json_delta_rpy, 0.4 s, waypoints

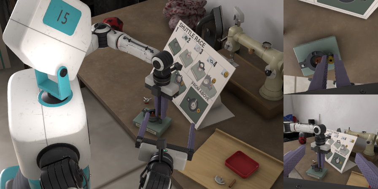R 390 -107 330, 43 90 -9, 89 -44 -14, 128. L 465 203 78, 0 0 -100, 56 -83 0, 16. Camera 71 -966 1189, 20 75 -63, 97 -26 0

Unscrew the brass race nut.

{"left": {"rotation": {"roll": 0.0, "pitch": 0.0, "yaw": 50.4}, "grip": 0.00}}
